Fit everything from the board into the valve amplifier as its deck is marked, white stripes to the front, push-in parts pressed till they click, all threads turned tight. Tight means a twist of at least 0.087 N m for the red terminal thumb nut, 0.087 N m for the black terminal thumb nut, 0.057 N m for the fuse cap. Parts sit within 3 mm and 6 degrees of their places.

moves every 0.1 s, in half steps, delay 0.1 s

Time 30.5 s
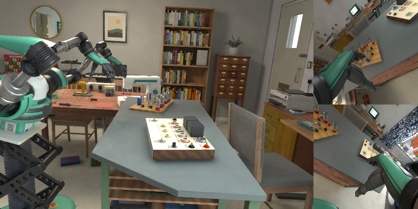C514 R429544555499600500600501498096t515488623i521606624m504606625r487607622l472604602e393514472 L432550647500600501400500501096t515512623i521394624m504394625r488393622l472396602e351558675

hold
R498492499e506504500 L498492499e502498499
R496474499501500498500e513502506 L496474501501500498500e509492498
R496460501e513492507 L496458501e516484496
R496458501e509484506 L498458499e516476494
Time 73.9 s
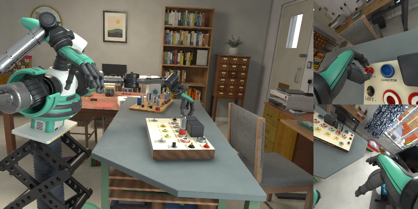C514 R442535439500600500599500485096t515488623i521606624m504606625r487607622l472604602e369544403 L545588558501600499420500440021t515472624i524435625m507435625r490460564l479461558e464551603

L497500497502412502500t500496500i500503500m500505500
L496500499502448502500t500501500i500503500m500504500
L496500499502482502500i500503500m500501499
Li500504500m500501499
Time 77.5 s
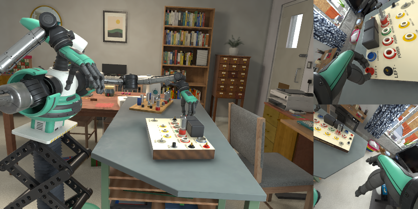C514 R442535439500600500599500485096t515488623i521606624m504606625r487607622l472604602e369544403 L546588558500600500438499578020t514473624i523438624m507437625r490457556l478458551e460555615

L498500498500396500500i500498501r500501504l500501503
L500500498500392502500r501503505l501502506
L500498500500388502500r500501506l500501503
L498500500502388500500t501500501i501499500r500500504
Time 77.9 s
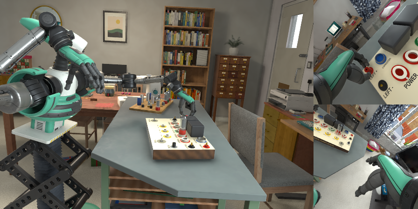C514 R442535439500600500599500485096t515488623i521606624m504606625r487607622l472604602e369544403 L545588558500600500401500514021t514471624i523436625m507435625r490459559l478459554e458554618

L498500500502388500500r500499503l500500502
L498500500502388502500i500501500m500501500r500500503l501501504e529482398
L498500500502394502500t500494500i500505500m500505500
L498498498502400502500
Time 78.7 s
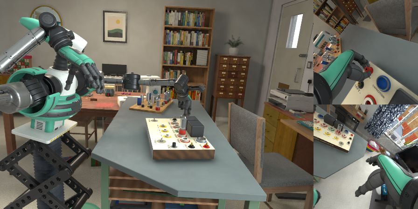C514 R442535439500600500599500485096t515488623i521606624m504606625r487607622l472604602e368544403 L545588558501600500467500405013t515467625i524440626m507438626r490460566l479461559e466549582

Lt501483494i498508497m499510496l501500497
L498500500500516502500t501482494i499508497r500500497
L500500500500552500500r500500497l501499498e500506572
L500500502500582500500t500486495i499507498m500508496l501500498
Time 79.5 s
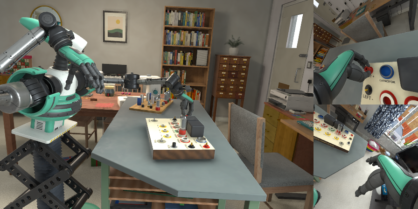C514 R441535439500600500599500485096t515488623i521606624m504606625r487607622l472604602e368544403 L545588558500600500414500450010t515466624i524441625m506439625r490460559l479460554e463553605

L502498500498610500500
L502498500498610498500r500499499l500499499
L502498498497608497500
L504496499496606499500e504506491
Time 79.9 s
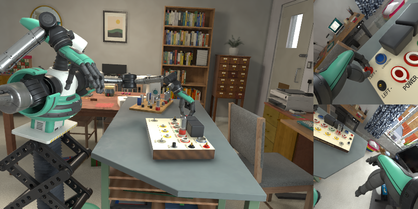C514 R442535439500600500599500485096t515488623i521606624m504606625r487607622l472604602e369544403 L545588558499600501404499528010t515466624i524442624m507439625r490459557l479459552e458555619

L505496497496606499500r499499499l500499499
L505496497497604497500t501484495i499505499m499508497
L503496495497578497500t500493498i499502499m500503499r500499500
L503496495496546499500t499500500i500499500m500499500r501501501l500501501
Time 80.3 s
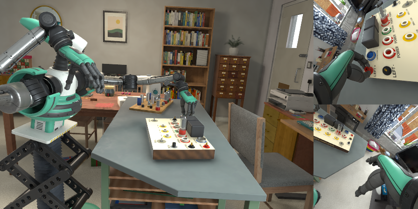C514 R441535439500600500599500485096t515488623i521606624m504606625r487607622l472604602e369544403 L545588558500600501451499587010t516466624i524442624m506440625r490458556l478458551e461556612

L503496497498522500500t499500500m500498500
L503496497500510500500t499500499i500498500m500497500
L500498498500496500500t499500499i500497500m500496500
L500500498500482500500i500498500
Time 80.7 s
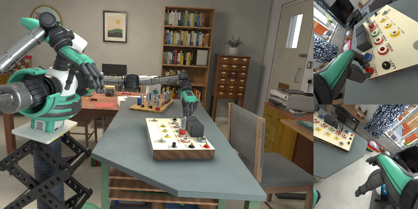C514 R442535439500600500599500485096t515488623i521606624m504606625r487607622l472604602e369544403 L545588558500600500471500596015t516470625i524441624m506439625r491459557l478459552e463554605

L500500500500452500500
L500498502500418502500e472504569
L498498502500402502500t500497499
L496498499500398500500
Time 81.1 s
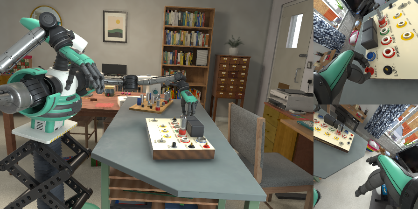C514 R442535439500600500599500485096t515488623i521606624m504606625r487607622l472604602e368544403 L545588558500600500441500580019t514471624i524439624m506436625r491459557l478459552e460556614

L498502498500396500500e496504509
L500500498500392500500
L500500498500390502500t501500500
L500500500502388502500
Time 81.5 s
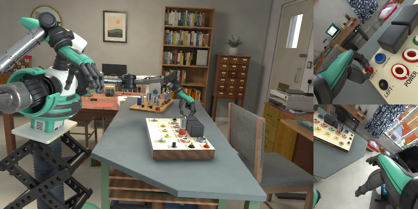C514 R441535439500600500599500485096t515488623i521606624m504606625r487607622l472604602e368544403 L545588558500600500402500517017t514469623i524439624m506436625r491459557l478459552e458556618

L498500498502388502500e531482419
L498500498502388500500
L498498500503392503500t500502501i500502501m500504501r499501509l501502508e525480391
L496500499503400503500
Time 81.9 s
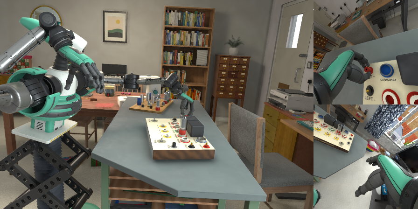C514 R442535439500600500599500485096t515488623i521606624m504606625r487607622l472604602e368544403 L545588558501600498420500440017t515470624i524439624m506436625r491459557l478459552e464553603

L496500499502412502500i500503501m500504501
L496500499502448502500t500498500i499500500m500501500
L496500499502482502500t501493498i499502499m500503498r500500499l500499499
L496500499t501486496i499505497m499506496r500500497l501500498
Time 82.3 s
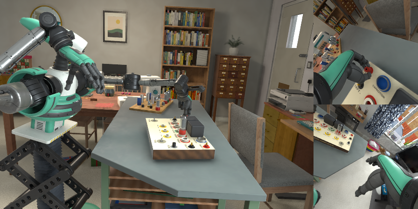C514 R442535439500600500599500485096t515488623i521606624m504606625r487607622l472604602e369544403 L545588558501600499467500406017t515471624i524440626m507439626r490460566l479461560e466550583

Lt502481494i499509497m499509496l501500497
L498500500500508502500m499509496r500500497l501500497
L498498500500542500500r500500497
L498498502500578500500t500489497i498507498m500507497r500500497l501500497e495510603
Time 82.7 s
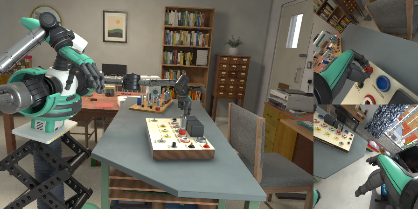C514 R442535439500600500599500485096t515488623i521606624m504606625r487607622l472604602e368544403 L545588558500600500466500406010t516466623i524441625m506440625r490460563l479461557e466550582

L500500502498598500500t500491498r500500497
L500498502498606500500t500490497l500500498
L500498502498608500500t500486495m500507497r500499497l500499498e473510600
L500500500498610500500t500484494i499508497m500508497
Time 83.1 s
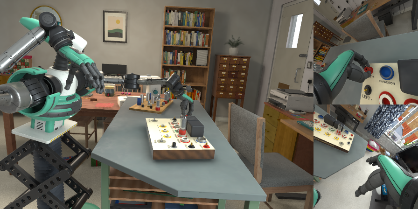C514 R442535439500600500599500485096t515488623i521606624m504606625r487607622l472604602e368544403 L545588558500600500415500447011t516467624i523441625m506440625r490460560l479461554e463553604

L500498500498610500500i499509497
L502498500498610500500t501484494r500499499l500499499
L502498500497608497500i499508497m499509496e489508522
L504496501497606497500
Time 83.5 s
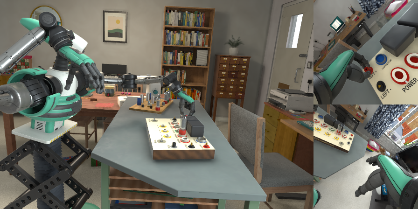C514 R442535439500600500599500485096t515488623i521606624m504606625r487607622l472604602e369544403 L545588558499600501403499525010t515466624i523442625m506440625r490459557l479460552e458555618

L504496499496604499500r499499499l500499499
L504496499498604500500m500507497
L505496497497584497500t500492498i499503499m500503499r500499500
L503496497496552499500t499500500i500499500m500499500r501501501l500501501
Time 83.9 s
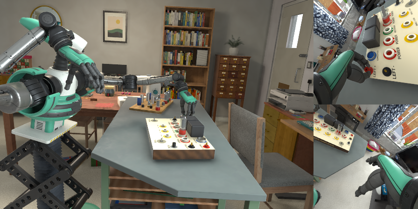C514 R441535439500600500599500485096t515488623i521606624m504606625r487607622l472604602e368544403 L545588558500600501448499585010t516467624i524442625m506441625r490458556l478458551e460556613

L503496497498526500500t499500500m500498500
L502498498500512500500t499500499i500498500m500497500
L500500498500498500500t499500499i500497500m500497500
L500498498500486502500t499500499m500497500
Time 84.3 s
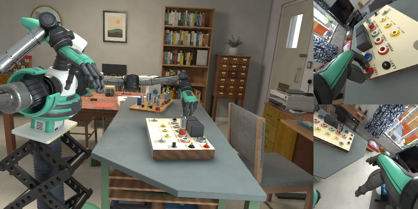C514 R442535439500600500599500485096t515488623i521606624m504606625r487607622l472604602e368544403 L545588558501600500472500596015t516470624i524441625m506439625r491459557l478459552e463555605

L500498500500458502500
L500500502502424502500e472506569
L498500502502402500500
L496498499500398500500
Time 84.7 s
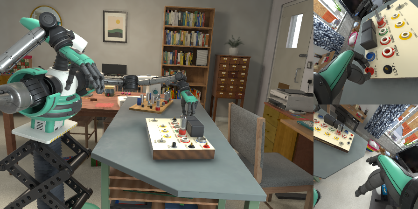C514 R442535439500600500599500485096t515488623i521606624m504606625r487607622l472604602e368544403 L546588558500600500444499583019t515472624i524438625m506437625r491459557l478459552e460556614

L496500499500398500500i500498500m500499500r500500501l501500501
L500500500500394502500
L500500498500390502500r500501502l500500503
L500500498500388500500t500500501i500499501l500501503
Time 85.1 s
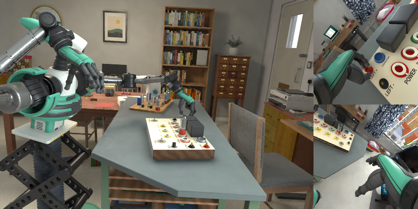C514 R441535439500600500599500485096t515488623i521606624m504606625r487607622l472604602e368544403 L545588558500600500402500521019t515471623i524437625m506436625r491459558l479459553e458554619

L498500500502388500500i500499501r499499504e529482427
L498498500502388502500m501499500r499499504l500500502
L498498498502390502500t500497501i500504500m501503501r499500506l500501504
L497500497502398502500t500495500i500506499m500504500r500501504
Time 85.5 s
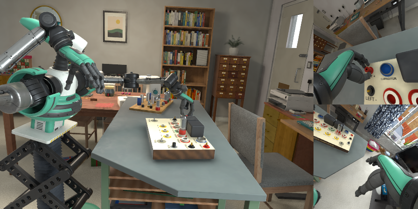C514 R442535439500600500599500485096t515488623i521606624m504606625r487607622l472604602e369544403 L545588558501600499418500443020t515471624i524436626m506435625r490459562l478460556e464551604

L497500497502408502500t500494500i500506500m500505500
L496500499502440502500t500496500i500502500
Lt501492498i499502499m500503499r500500499
Lt502486495i498507497m499507496r500500497l501499498
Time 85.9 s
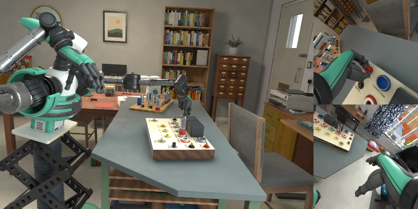C514 R442535439500600500599500485096t515488623i521606624m504606625r487607622l472604602e369544403 L545588558501600499467500406013t514467625i524440626m506438626r490460566l478461559e466550583

Lt503481492i498510496m499510495l501499497
L498500500500504502500r500500497
L498500500500530500500t502481493i498510496m500510496r500500497l501499498
L500498502500562500500r500500497l501499498e497506585
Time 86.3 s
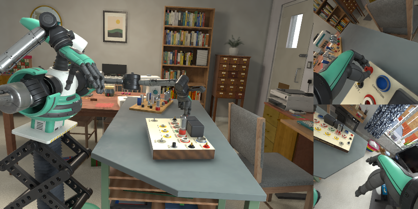C514 R442535439500600500599500485096t515488623i521606624m504606625r487607622l472604602e368544403 L545588558500600500467500406010t515465624i524441625m506439625r490460563l479460557e466550582

L500498502500578500500r500500497l500500498
L500498502500582500500r500500497l500500498
L500498502498582500500
L500498500498582500500t500481493i499510497m500508497r500499498l500499498e478504579
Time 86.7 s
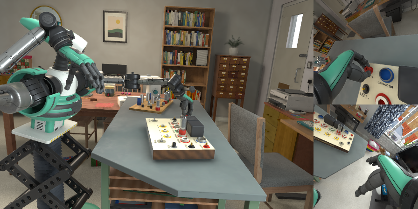C514 R442535439500600500599500485096t515488623i521606624m504606625r487607622l472604602e368544403 L545588558500600500425500434010t516466624i523441625m506440625r490460559l479460554e465551600

L502498500498582500500
L502498500498584500500
L502498500498584500500t497481493r500499499l500499499
L502498498498582500500
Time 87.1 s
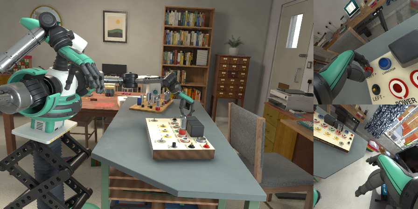C514 R441535439500600500599500485096t515488623i521606624m504606625r487607622l472604602e369544403 L545588558500600501401500489009t519466624i524441625m506441625r490459557l478459552e460553615

L503498497497582497500t494481493r499499499e489504522
L501496496497584497500t492481493m500504498r499499499l500500499
L501496494498584500500t489481493i498511496m500502499
L498498498500500500500t486482493r500499499
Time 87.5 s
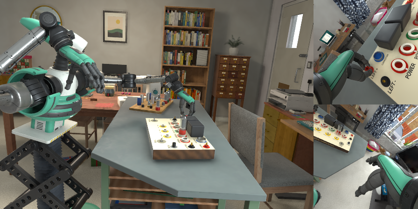C514 R442535439500600500599500485096t515488623i521606624m504606625r487607622l472604602e369544403 L545589559500600500412500547006t524464624i524440626m505445624r490458556l478458551e457555620

L498498498
hold
hold
hold
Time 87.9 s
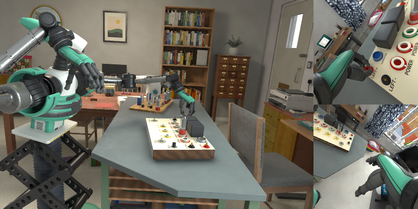C514 R441535439500600500599500485096t515488623i521606624m504606625r487607622l472604602e368544403 L545588559500600500412500547006t523464624i524440626m505445624r490457556l478458551e457555620

Lt489483493m501501499
Lt493492497i499505498
L500498498t500501500i500499500m500499500
L500496498
L498494498t499501500i500499500m500498500
L498480498t498502500i500498500m500496500
L498466500t498503500i500497500m500495501
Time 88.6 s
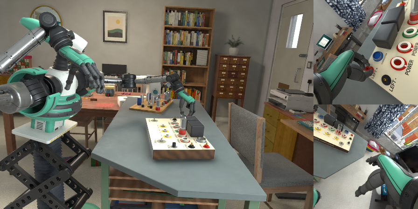C514 R442535439500600500599500485096t515488623i521606624m504606625r487607622l472604602e368544403 L545588559500600500412500548009t525466624i525439626m505445623r490457556l478458551e457555620

L493458513t495505500i500496500m500493501r500501502l500501501
L485462531502502500500t494503500i499498500m501495501r500502506l501502505
L473466555500504500500t494507500i499494500m501491501r500501504l501502504
R500498502 L463470574500506500500t496509500i500492500m501490501r500501507l501501506
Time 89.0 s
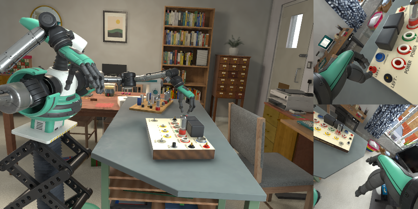C514 R442535439500600500599500485096t515488623i521606624m504606625r487607622l472604602e368544403 L544581561500600500412500548020t520471624i524435626m505437625r490459558l478459552e456552622

L457476589500506500500
L454482594500506502500t498504500i500497500m500496500r500501504l500500504e444492567
L451488598500508502500r500500502
L451490598500508502500
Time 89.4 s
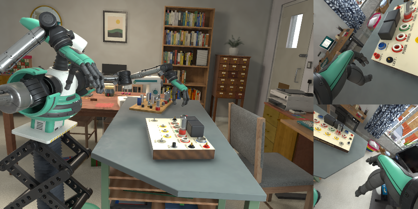C514 R442535439500600500599500485096t515488623i521606624m504606625r487607622l472604602e368544403 L535576579501600500414501552036t516479624i524427626m506427626r490460565l479461558e446551635

L451494598500508502500
L451494596500506500500
L452496596502506500500
L451494598502508502500
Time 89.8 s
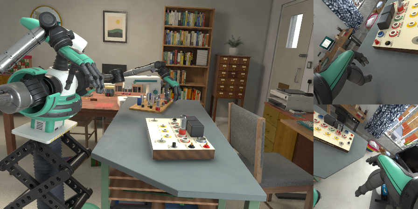C514 R442535439500600500599500485096t515488623i521606624m504606625r487607622l472604602e368544403 L524574600501600500417501556037t515479624i524427626m506427625r490460566l478460559e432551647

L451494598500508502500
L453494596500508502500
L453494596500508500500
L451494596500506500500
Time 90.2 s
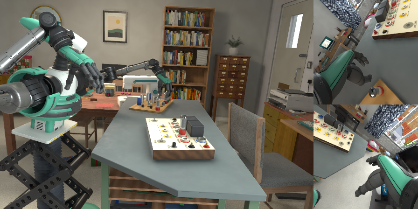C514 R442535439500600500599500485096t515488623i521606624m504606625r487607622l472604602e368544403 L514573620500600500421500561037t515479624i524427626m506427625r490460566l478460559e418549654

L452498596500506502500
L453504596500508502500
L453514596500508500500
L454524592500506500500
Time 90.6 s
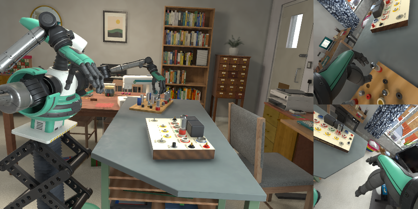C514 R441535439500600500599500485096t515488623i521606624m504606625r487607622l472604602e368544403 L503573641500600500424500565037t515479624i524427626m506427625r490460566l478460559e407546657

L459540581500506500500
L466554568e476506505
L477562548502504502500e484506500
L488562526
